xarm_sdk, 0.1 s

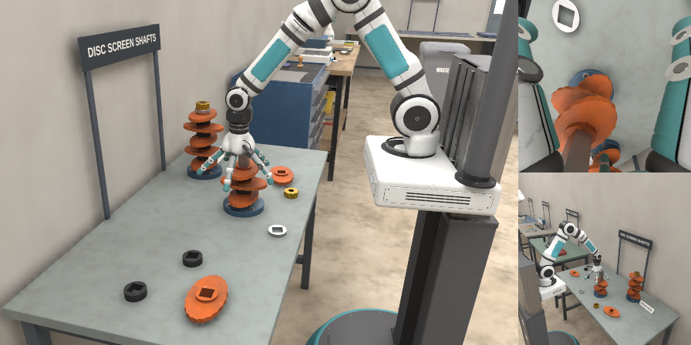R 547 -38 147, 2 -1 -100, 91 -41 2, 158, tips 0 -116 127, 113 -36 129, 70 96 129, -68 94 130, -113 -37 129. Base. Camera 332 1154 703, 11 -91 -41, -99 -13 2
arm.set_servo_cartesian([546.7, -38.2, 146.6, 178.9, 0.4, 65.8])
arm.set_gripper_position(850)
arm.move_thumb(0.0, -116.3, 127.4)
arm.move_index(112.6, -36.3, 128.7)
arm.move_middle(69.9, 95.9, 128.7)
arm.move_ring(-68.2, 93.6, 130.2)
arm.move_little(-112.6, -36.8, 128.5)
base.move(0.0, 0.0, 0.0)

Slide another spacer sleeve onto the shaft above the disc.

arm.set_servo_cartesian([546.6, -29.1, 153.7, 178.2, 0.7, 68.3])
arm.move_thumb(0.0, -111.2, 132.0)
arm.move_index(107.6, -35.0, 131.6)
arm.move_middle(65.7, 90.7, 131.8)
arm.move_ring(-64.7, 89.1, 133.3)
arm.move_little(-107.5, -34.7, 131.6)
base.move(0.1, 0.2, 0.0)
